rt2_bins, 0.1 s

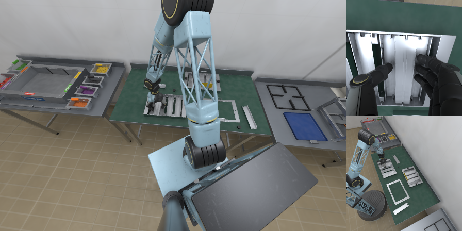R 569 42 37, 0 1 -100, 52 85 0, 60, tips 0 -43 176, 30 40 178, 0 40 178, -30 40 178. Base. Camera 1 173 836, 46 -23 -86, -44 -90 0

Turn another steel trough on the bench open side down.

0 128 127 129 128 128 128 153 128 128 128 128 128 128 128 128 128 128 128 128 128 128 128
